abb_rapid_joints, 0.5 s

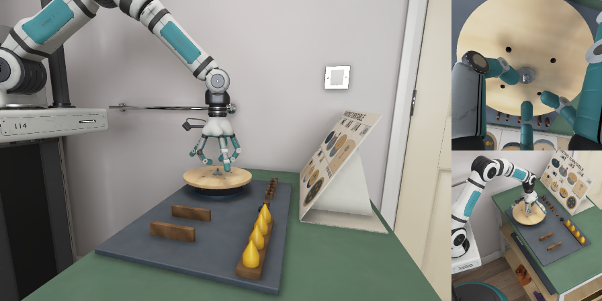R joints -30 42 93 0 45 -30, 562 293 98, 0 0 -100, 50 87 0, 40, tips 0 -28 133, 113 -36 129, 16 23 133, -16 22 133, -113 -36 129. Torso joints 666. Base. Camera 928 -368 288, -45 87 -19, 89 46 0
MoveAbsJ [-30.1,42.0,92.9,0.3,45.0,-30.0], vmax, fine, tool0;
g_MoveTo 39.7;
Set_thumb [0.0,-28.1,132.6];
Set_index [112.7,-36.3,129.4];
Set_middle [16.1,22.5,132.7];
Set_ring [-16.3,22.5,133.1];
Set_little [-112.6,-36.4,129.5];
Set_torso [665.9];
Set_base [0.0,0.0,0.0];

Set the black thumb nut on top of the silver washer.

MoveAbsJ [-30.1,41.5,92.7,0.3,45.8,-30.0], vmax, fine, tool0;
g_MoveTo 50.1;
Set_thumb [0.0,-35.1,138.6];
Set_index [108.7,-35.3,132.4];
Set_middle [21.1,28.5,138.7];
Set_ring [-21.3,28.5,138.1];
Set_little [-108.7,-35.4,132.2];
Set_base [0.1,0.0,0.0];
